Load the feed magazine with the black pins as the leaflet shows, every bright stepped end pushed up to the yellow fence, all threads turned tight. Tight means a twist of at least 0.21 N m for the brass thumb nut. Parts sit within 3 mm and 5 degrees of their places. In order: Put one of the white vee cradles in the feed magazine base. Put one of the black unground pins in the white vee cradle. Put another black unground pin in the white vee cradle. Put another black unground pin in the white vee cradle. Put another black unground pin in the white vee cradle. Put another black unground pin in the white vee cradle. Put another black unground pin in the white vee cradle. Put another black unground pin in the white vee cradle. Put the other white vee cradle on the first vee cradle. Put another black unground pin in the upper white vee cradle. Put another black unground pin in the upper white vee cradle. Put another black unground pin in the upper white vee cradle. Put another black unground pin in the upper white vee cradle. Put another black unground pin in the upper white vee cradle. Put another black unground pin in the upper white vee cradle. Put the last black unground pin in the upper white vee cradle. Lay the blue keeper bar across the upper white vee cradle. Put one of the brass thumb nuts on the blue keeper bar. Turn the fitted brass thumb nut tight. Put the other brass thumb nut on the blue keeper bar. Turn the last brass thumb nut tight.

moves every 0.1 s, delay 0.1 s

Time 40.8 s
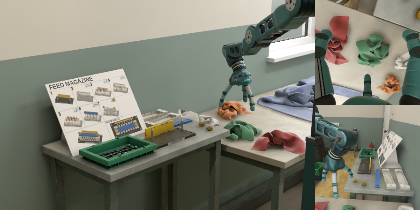C515 R588648801500600500446500584148t500416653i573542653m427542653e597567757

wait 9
R500500500500501500500
R502501501501504500500t500506500i495497500m505497500
R504502503502509501500t500512500i490494500m510494500
R508504504502518501500t500511500i490494500m510494500
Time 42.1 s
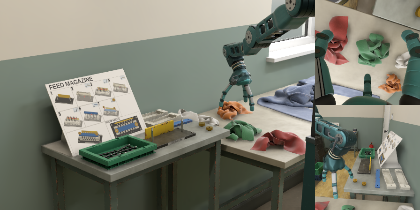C515 R588648801500600501449499586144t500420653i569540653m431540653e597567757

R511504506503527501500t500509500i491495500m509495500
R514504508503536501500t500506500i491495500m509495500
R517504509503541501500t500505500i491495500m509495500
R518501509502543501500t500505500i491495500m509495500
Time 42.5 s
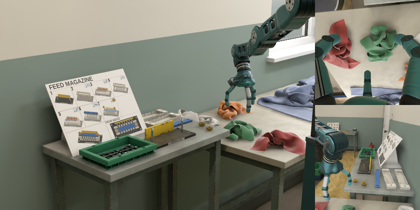C515 R593650804500600505488495599116t500432653i557533653m443533653e603567758

R519501508500544501500t500507500i491495500m509495500
R519500508499544501500t500508500i490494500m510494500
R519499508499544501500t500508500i490494500m510494500
R519500508500544500500t500508500i490494500m510494500
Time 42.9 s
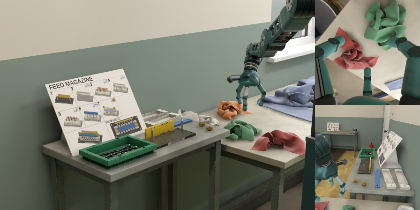C515 R600650807502600504548495587093t500441653i546526653m454526653e612570758

R520499508500544500500t500508500i490494500m510494500
R520499507500544500500t500508500i489494500m511494500
R519498507499544500500t500510500i489494500m511494500
R519498507499544500500t500512500i489494500m511494500
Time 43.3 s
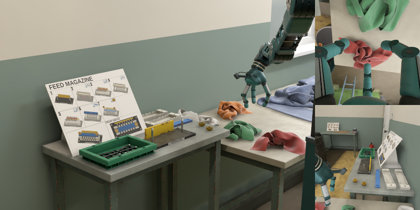C515 R608650810505600502590495542067t500451653i533519653m467519653e620579753

R519497507500544500500t500512500i489493500m511493500
R519498505500544500500t500513499i490494499m510494499
R519497505501544499500t500513499i494497499m506497499
R519497504501544499500t500513500i497498500m503498500
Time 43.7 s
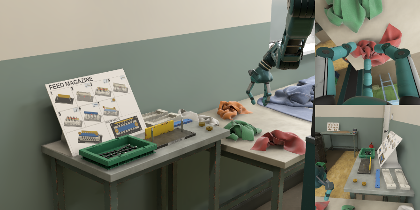C515 R616649813504600498598495481037t500467653i521512653m479512653e625586746

R519497504501544500500t500501500i496498499m504498499
R519497504501544500500t500507497i487492494m513492494
R519497504502543500500t500504500i499500500m501500500
R516497504503539501500t500507498i495497498m505497498
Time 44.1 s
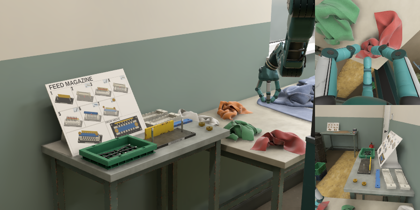C515 R624647815503600497568496427018t500476651i512507650m488507650e627593739

R513497503503533501500t500498502i506504503m493504503
R509497502502523501500t500500501i502501501m498501501
R506498502502514501500i505503502m495503502
R503500501501507500500
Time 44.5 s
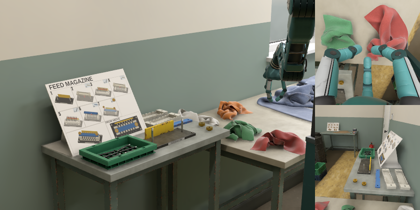C515 R629646816500600499533500406022t500478652i516509652m484509652e627596735

hold
hold
B500500501
B501500508
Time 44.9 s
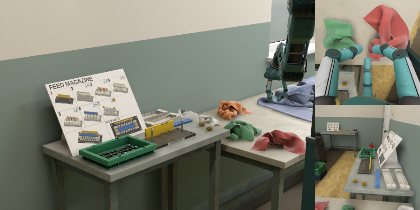C515 R629646816500600500529500404025t500479652i518510652m482510652e626596734

B502500521
R499500500 B504500538
R498500500 B506500553
R497500500 B508500564
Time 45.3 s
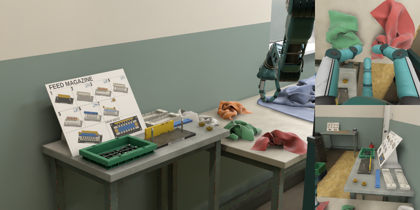C515 R618646817500600500536500407025t500479652i518510652m482510652e622596735

B508501572
R498500500 B508501576
B509501576
B509501573
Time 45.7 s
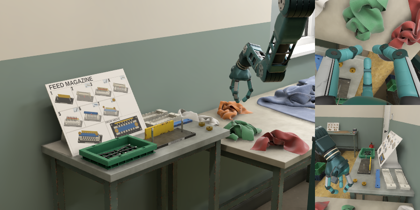C515 R585646814500600500555500416025t500479652i518510652m482510652e607596734

B508500567
B506500556
R501500500 B505500543
B503500528
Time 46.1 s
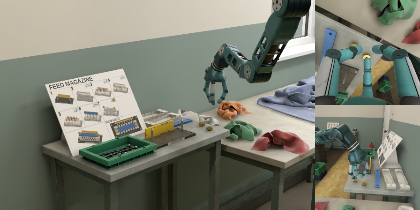C515 R558646806500600500569500427025t500479652i518510652m482510652e593596731

R503499500 B501500513
R503499501
B500500501
B501500503
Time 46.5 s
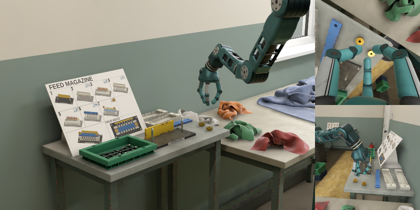C515 R553646803500600500571500430025t500479652i518510652m482510652e589597730

B501500505
B501500507
B501500509
B501500511
